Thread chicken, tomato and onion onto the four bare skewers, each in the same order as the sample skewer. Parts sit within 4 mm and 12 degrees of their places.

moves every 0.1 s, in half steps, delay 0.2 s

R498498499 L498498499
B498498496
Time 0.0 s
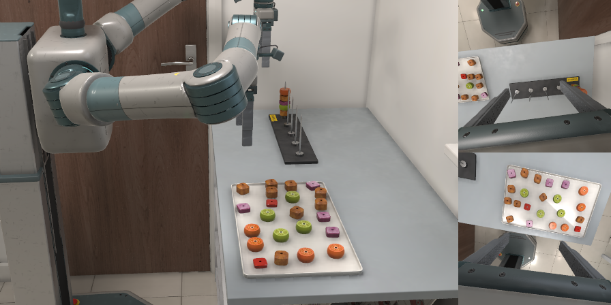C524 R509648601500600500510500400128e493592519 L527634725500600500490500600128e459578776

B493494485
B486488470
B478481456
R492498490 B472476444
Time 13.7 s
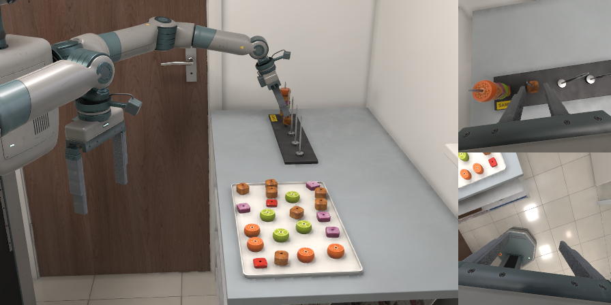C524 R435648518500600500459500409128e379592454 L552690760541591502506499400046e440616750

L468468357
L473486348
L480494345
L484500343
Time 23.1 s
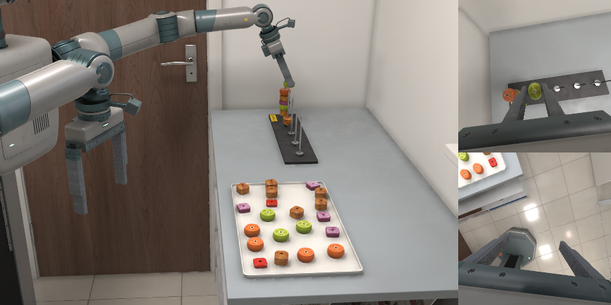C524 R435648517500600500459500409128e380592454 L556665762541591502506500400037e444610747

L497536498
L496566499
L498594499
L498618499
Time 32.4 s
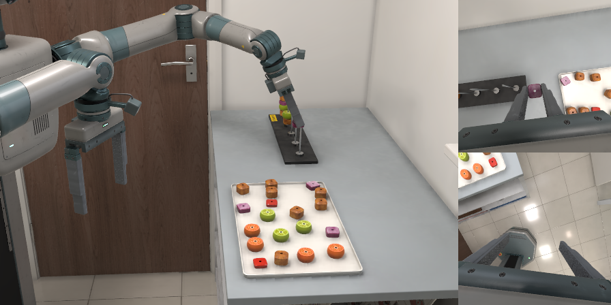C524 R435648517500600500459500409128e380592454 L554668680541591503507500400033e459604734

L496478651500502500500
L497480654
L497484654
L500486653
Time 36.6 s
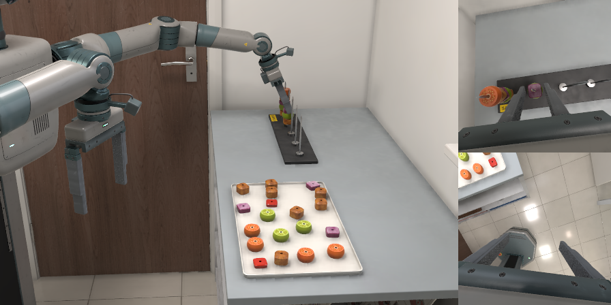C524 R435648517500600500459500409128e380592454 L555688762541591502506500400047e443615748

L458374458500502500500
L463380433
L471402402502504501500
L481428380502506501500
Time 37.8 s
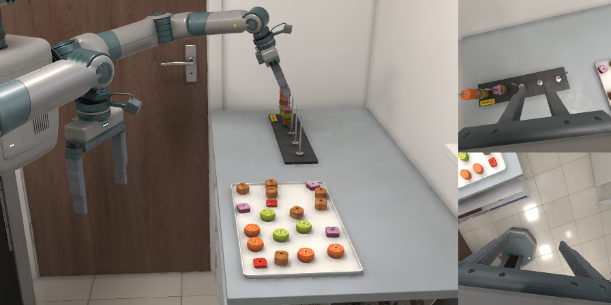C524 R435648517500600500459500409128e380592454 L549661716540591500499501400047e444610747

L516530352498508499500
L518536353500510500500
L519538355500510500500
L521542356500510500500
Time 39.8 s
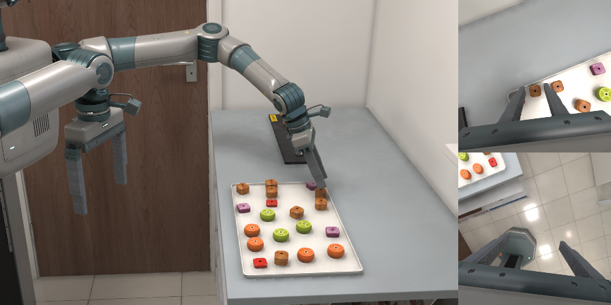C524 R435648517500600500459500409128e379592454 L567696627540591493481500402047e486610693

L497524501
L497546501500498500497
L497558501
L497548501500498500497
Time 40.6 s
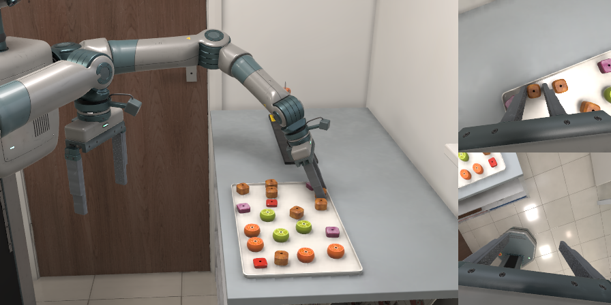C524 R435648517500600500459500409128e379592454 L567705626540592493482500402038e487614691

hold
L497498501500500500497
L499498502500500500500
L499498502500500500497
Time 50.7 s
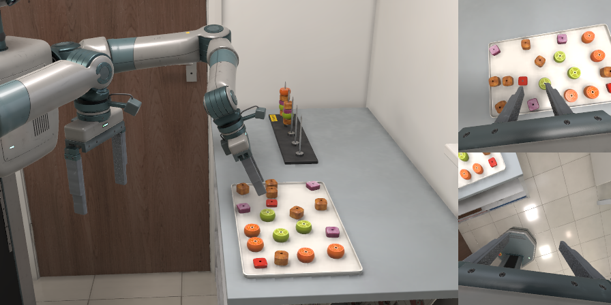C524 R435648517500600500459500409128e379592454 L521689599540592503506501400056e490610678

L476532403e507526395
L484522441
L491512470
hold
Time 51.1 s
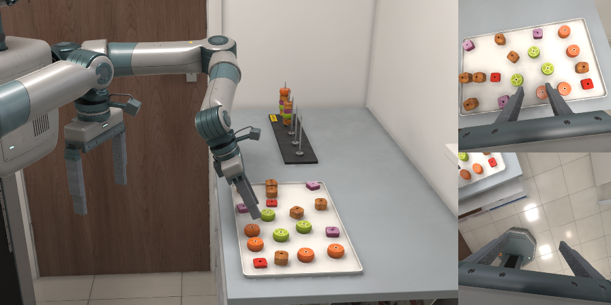C524 R435648517500600500459500409128e379592454 L517694581540592503506501400056e492613662

hold
hold
hold
hold
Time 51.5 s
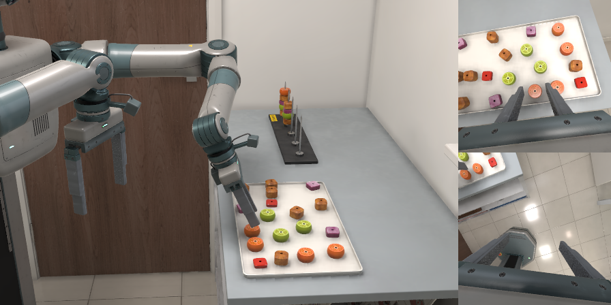C524 R435648517500600500459500409128e379592454 L516696577540591502506500400056e492614658

hold
L499500504
L498500506
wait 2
L499498502
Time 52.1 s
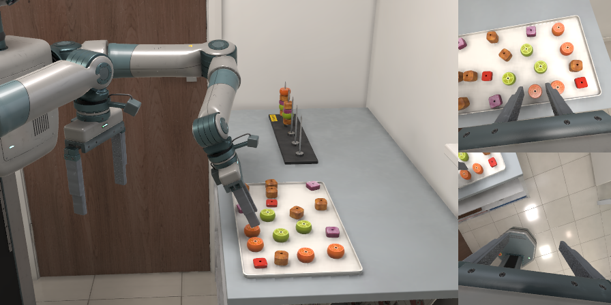C524 R435648517500600500459500409128e379592454 L516696578540591502506500400056e492614659

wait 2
L499524502
L499548502500500500497
L499558502
L499550502498500499497
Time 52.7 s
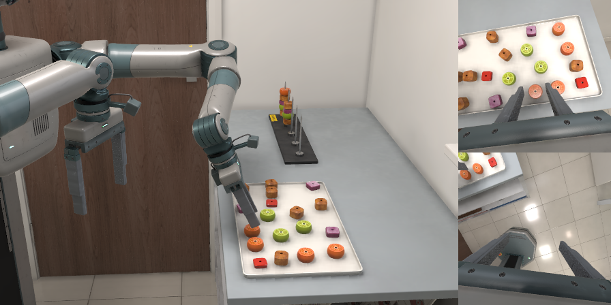C524 R435648517500600500459500409128e379592454 L516698578540591502506500400055e492614659

L499530502
L499514502498500499497
L499502502
L499500502500500500497
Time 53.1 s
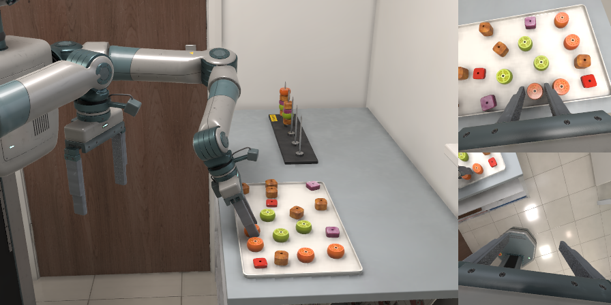C524 R435648517500600500459500409128e379592454 L516705578541591502506500400047e492620658

hold
L497498501500500500497
hold
hold
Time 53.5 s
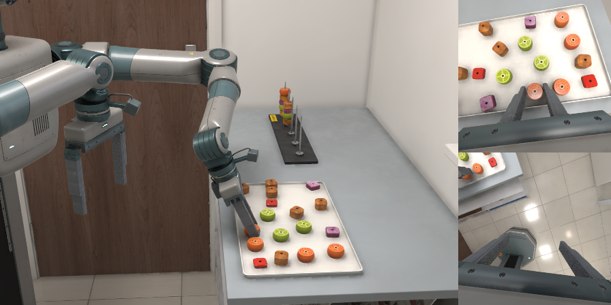C524 R435648517500600500459500409128e379592454 L516706578541591502506500400042e492620658

L499498502
L499498502500500500497
L499498502500500500496
L499498502500500500509
L499498502500500500509
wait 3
L499472502
L500446507
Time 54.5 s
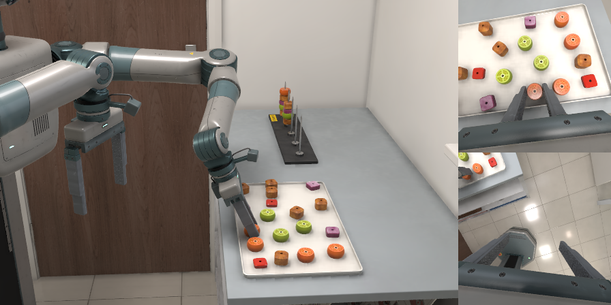C524 R435648517500600500459500409128e379592454 L516706578540591502506500400041e492620658

Re502502501 L506414528e499448531
L510400557e496436560
L517406590
L522422615
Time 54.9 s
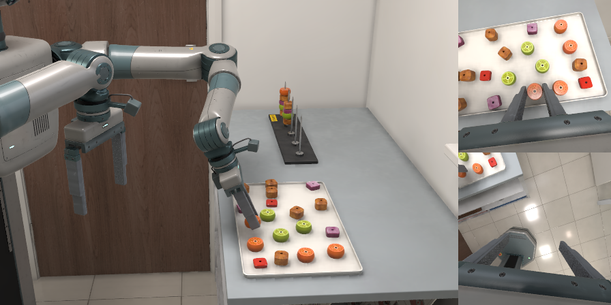C524 R435648517500600500459500409128e379592454 L517696581541591502505500400041e492614662

L527442633
L529454641
L530462647e464484634
L530468647e457486634
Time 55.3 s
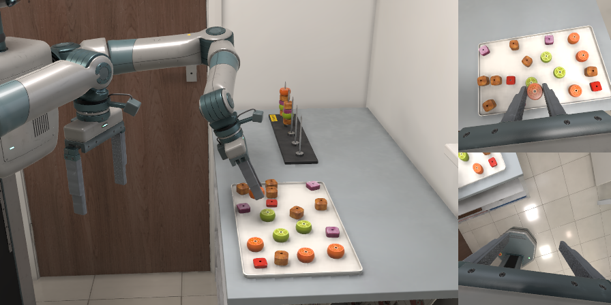C524 R435648517500600500459500409128e379592454 L521685600541591502505499400041e489608682

L529472649e451494628
L530476647e445498627
L529478649e440500621
L529478649
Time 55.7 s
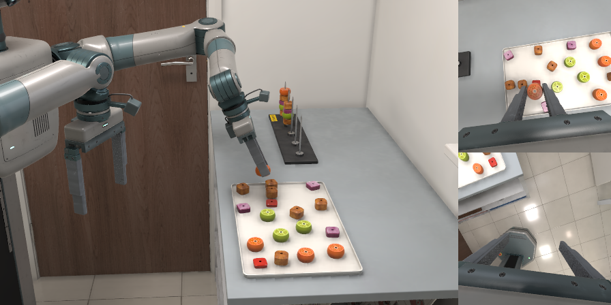C524 R435648517500600500459500409128e379592454 L526681620541591502505500400041e484606699

L529478649
L530478647
L530478647
L530478647
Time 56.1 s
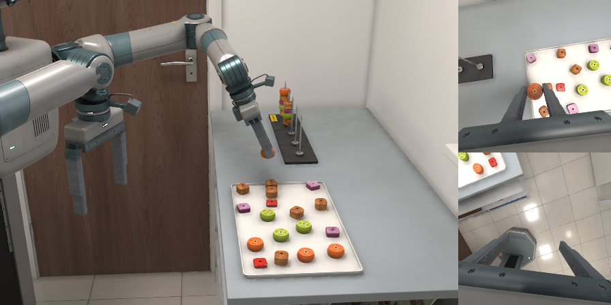C524 R435648517500600500459500409128e379592454 L531677645540592502505499400041e470608722

L530480647
L530478647e428510573
L530478647
L530478647
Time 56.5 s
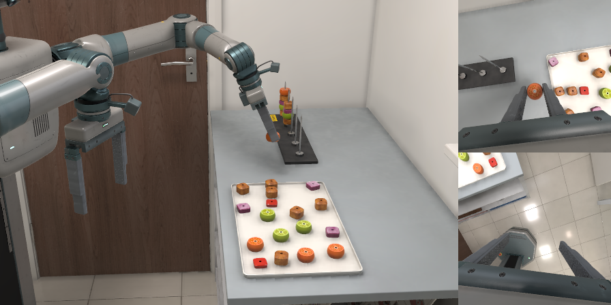C524 R435648517500600500459500409128e379592454 L536675668540592502505499400041e458610736

L529480649
L530478647
L529478649
L530478647
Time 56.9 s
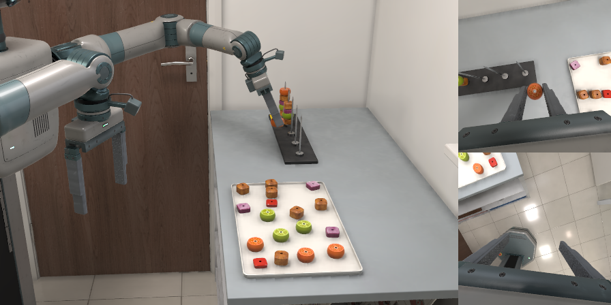C524 R435648517500600500459500409128e379592454 L541672691540592502505499400041e448613745

L529478646
L529478646
L527478647
L529478649
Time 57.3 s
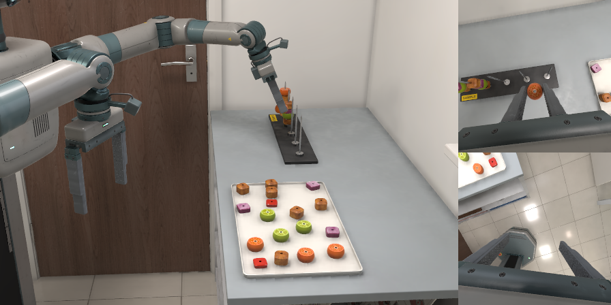C524 R435648517500600500459500409128e379592454 L546669714540592501505499400041e442615749

L529480649
L529480649
L530484647
L528486643e525486483
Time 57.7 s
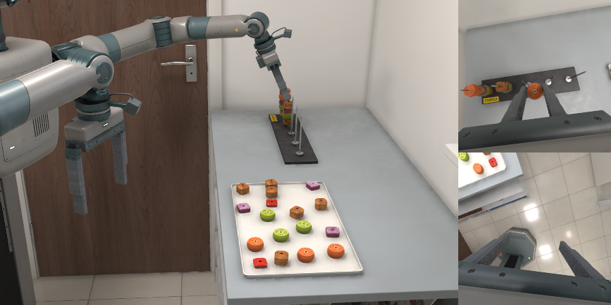C524 R435648517500600500459500409128e379592454 L550666735540592501505499400041e440615750

L524492624e530486479
L519494599e528484480
L511496563
L505494532
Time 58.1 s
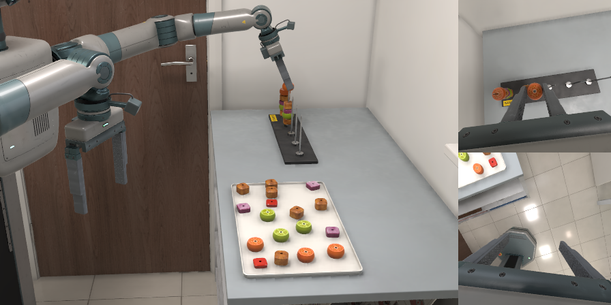C524 R435648518500600500459500409128e379592454 L555665758540592501505499400041e444613748

hold
hold
hold
hold
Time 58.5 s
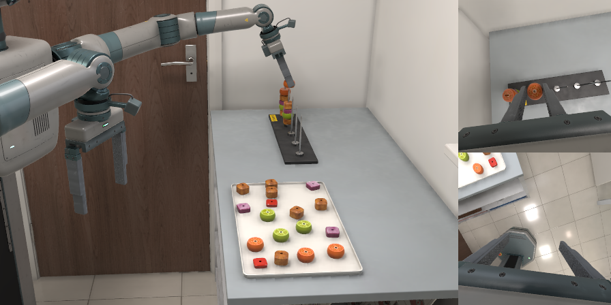C524 R435648517500600500459500409128e379592454 L556665762540591502506500400041e445612747

hold
hold
L498496496
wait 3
L497496498
hold
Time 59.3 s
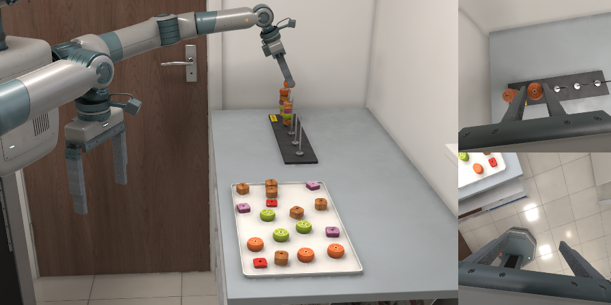C524 R435648517500600500459500409128e379592454 L556665762540591502506500400041e445612747

hold
L496504499
L496512499
L496524499
L497534498
L497548498
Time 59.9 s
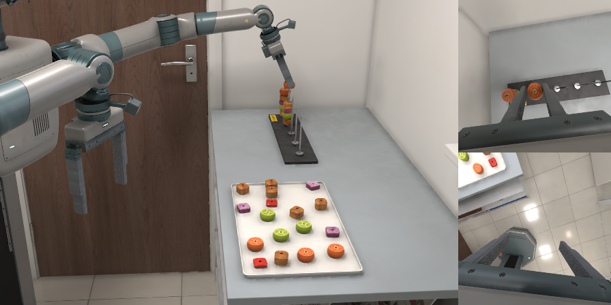C524 R435648517500600500459500409128e379592454 L556666762540591502506500400041e445613747

L497560498
L496558499
L496548499501500498515
L496528499
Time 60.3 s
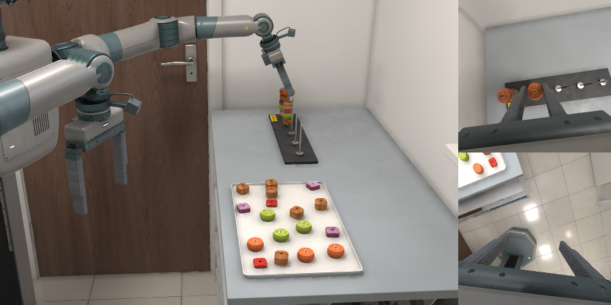C524 R435648517500600500459500409128e379592454 L556675762540592502506500400041e444615747

hold
hold
hold
hold
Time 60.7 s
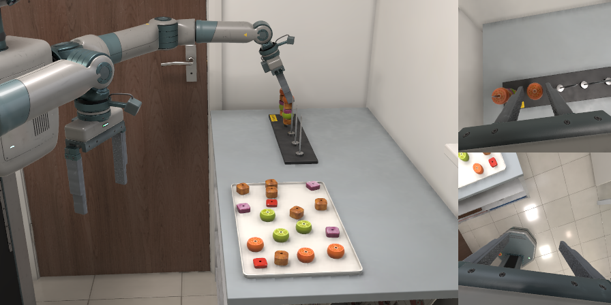C524 R435648517500600500459500409128e379592454 L556679762541591503506500400056e443615748

L489472498
L478444493
L463418473
L451408446
L454426410500502500500
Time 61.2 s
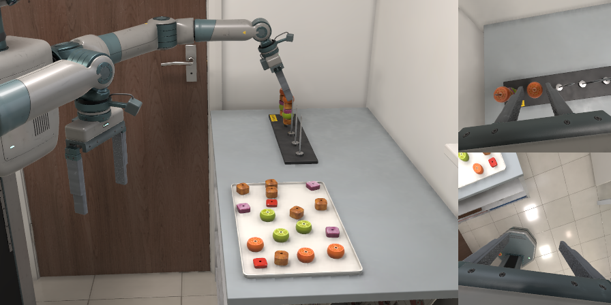C524 R435648517500600500459500409128e379592454 L554675761541591503506500400056e442615749

L465454379
L479484357499504502500
L489504349
L496514346499504502500
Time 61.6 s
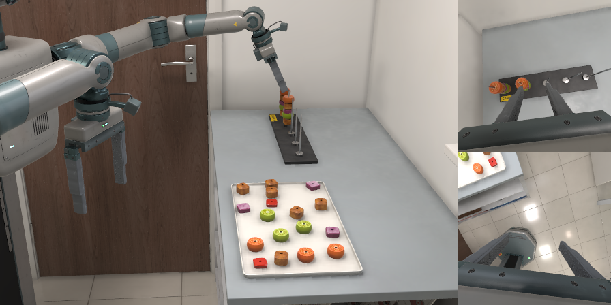C524 R435648517500600500459500409128e379592454 L548665745541591503505501400056e436615752

L499520346
L501524345498504499500
L504526345e554486461
L507528347498504499500e560482456
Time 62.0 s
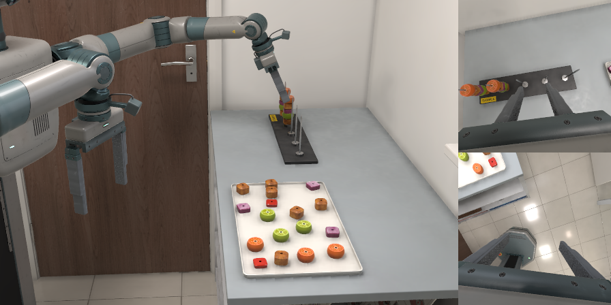C524 R435648517500600500459500409128e379592454 L548668721541591502503501400056e441615749

L509528348499504502490
L509528348499504502500
L512528347500504500500
L514530348500504500500
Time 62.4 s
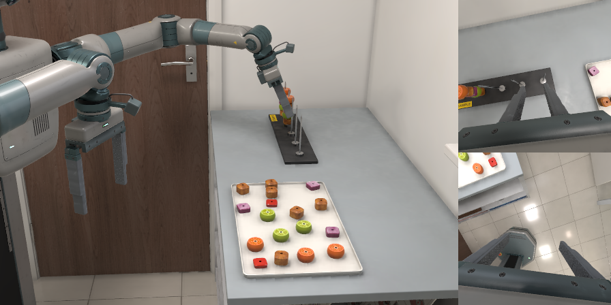C524 R435648517500600500459500409128e379592454 L550673698541591501502500400046e451612743

L515530350498504499500
L516530348498504499500e581488414
L518528349498504499500
L518528349500504500500
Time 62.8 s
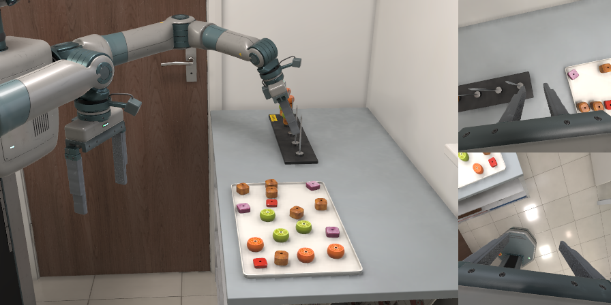C524 R435648517500600500459500409128e379592454 L553678675541591500500500400046e463611732

L520530350500504500500
L522532350500504500500
L524530351498504499500
L526532352498504499500e566504374
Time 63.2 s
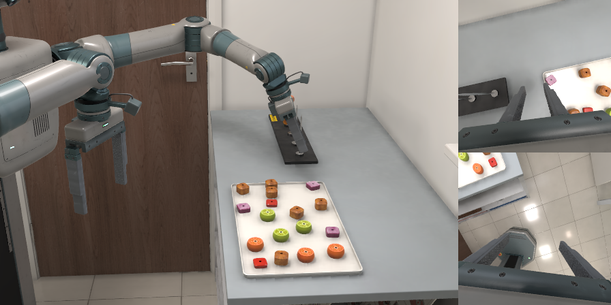C524 R435648517500600500459500409128e379592454 L557683651540592500498500400046e475610716

L527534353e560512372
Re503506499 L529538354501504498500e556516364
L529540358e547522363
L522544380
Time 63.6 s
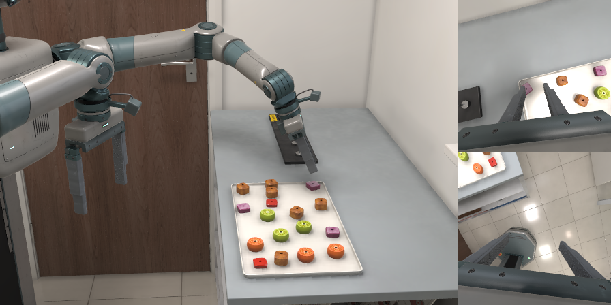C524 R435648517500600500459500409128e379591454 L562688629540592499496500400046e485611697

L516538407498502499500
L507524442
hold
L499504490
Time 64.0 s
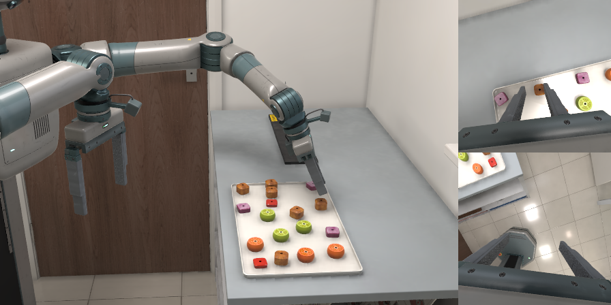C524 R435648517500600500459500409128e379593454 L565695612540592498495500400046e489615681

hold
hold
hold
L497498501
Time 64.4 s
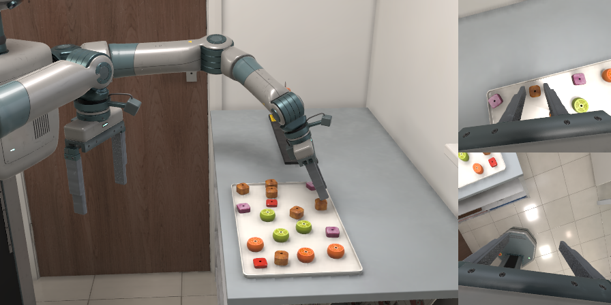C524 R435648517500600500459500409128e379593454 L565696611540591498495500400046e490615680

hold
L496498502
L498498503
L498498503
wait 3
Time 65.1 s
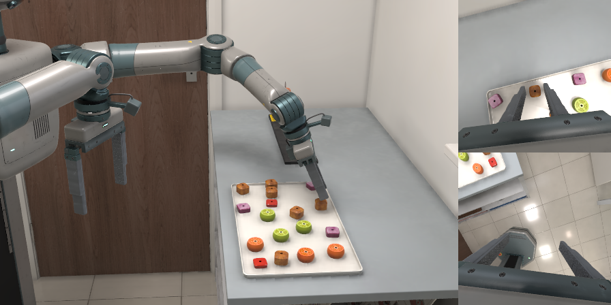C524 R435648517500600500459500409128e379593454 L565696611541591498495500400046e490615681

L497524501e504508486
L497548501500498500497
L497558501
L497550501501498498497
L497530501
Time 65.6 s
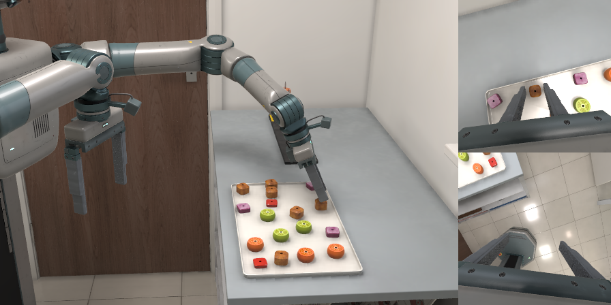C524 R435648517500600500459500409128e379592454 L565700611540592498495500400043e490617679

L497512501500500500497
hold
L497498501500500500497
hold
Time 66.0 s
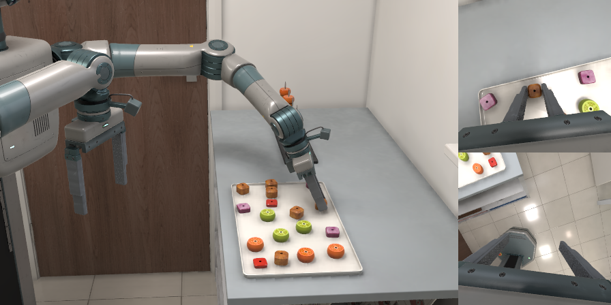C524 R435648517500600500459500409128e379592454 L565705611541591499496500400037e490619679

L498498499500500500497
hold
hold
hold
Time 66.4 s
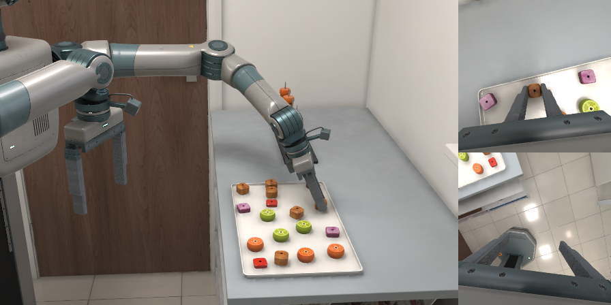C524 R435648517500600500459500409128e379592454 L565705611540591499496500400032e490619679

L499472502498500499497
L496444507
L489412531
L480396559500498500500
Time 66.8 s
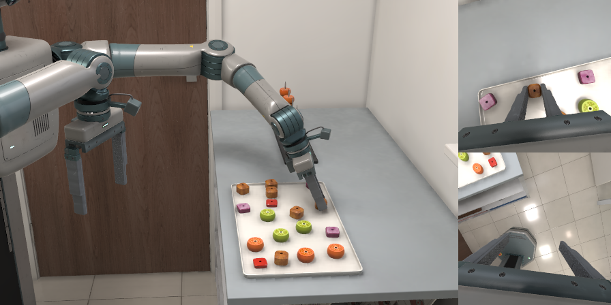C524 R435648517500600500459500409128e379592454 L565703611541591498496500400032e490618680

L474394591
L470404612
L469416628502496501500e457462613
L470426636e451466611
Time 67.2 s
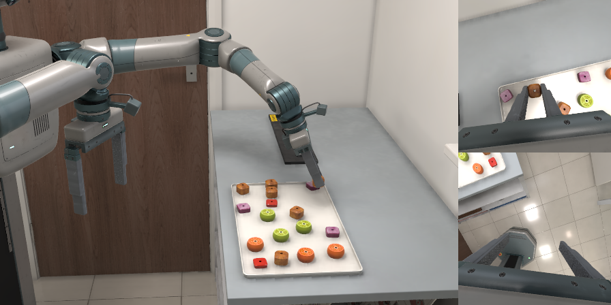C524 R435648517500600500459500409128e379592454 L562687622541591498497500400032e486610692

L472434640
L475442644500496500500
L478446646
L481450648500496500500
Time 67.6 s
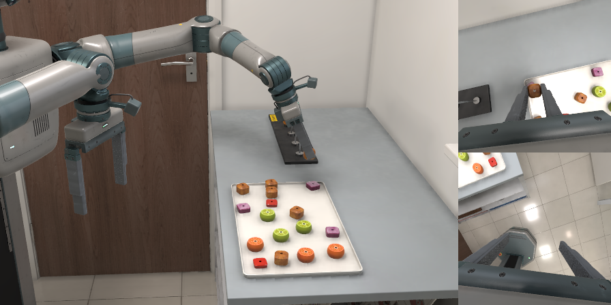C524 R435648517500600500459500409128e379592454 L558678641541591499498500400032e480606706

L483456649502496501500
L485460650502496501500e436500582
L488462650502496501500
L491466652500496500500
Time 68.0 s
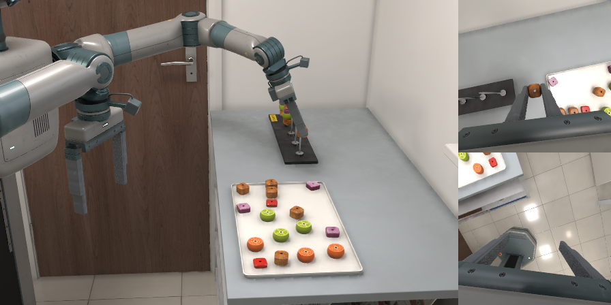C524 R435648517500600500459500409128e379592454 L556670667541591500500500400032e467606726

L493470653500496500500
L494472654500496500500
L497474654500496500500
L500480653500496500500
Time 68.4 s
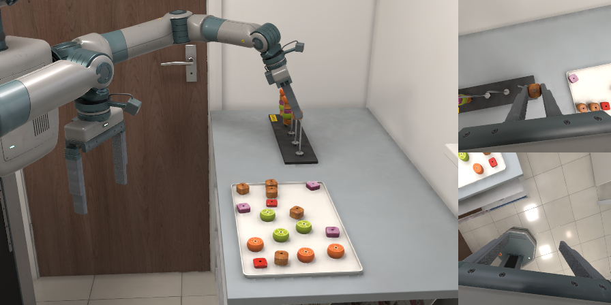C524 R435648517500600500459500409128e379592454 L555665690541591500502500400032e456608738

L501484654502496501500
L503490655502496501500
L506496655
L508502651501496498500
